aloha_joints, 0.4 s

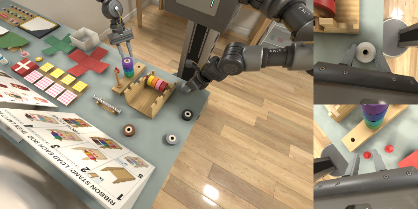R joints 105 44 -119 127 -43 -7 -80, 460 -174 888, 17 42 -89, 93 -38 0, 34. L joints 95 43 -116 124 -43 0 -111, 410 159 840, -6 -45 -89, -99 13 0, 47. Torso joints 682. Camera 903 304 1437, -45 -29 -84, -58 81 3
[1.666, 0.747, -2.026, 2.168, -0.758, 0.004, -1.932, 0.43, 1.830, 0.771, -2.068, 2.215, -0.748, -0.126, -1.402, 0.31, 0.682]

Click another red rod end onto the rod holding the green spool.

[1.665, 0.746, -2.026, 2.166, -0.758, 0.005, -1.932, 0.35, 1.757, 0.768, -2.078, 2.191, -0.718, -0.177, -1.452, 0.31, 0.682]
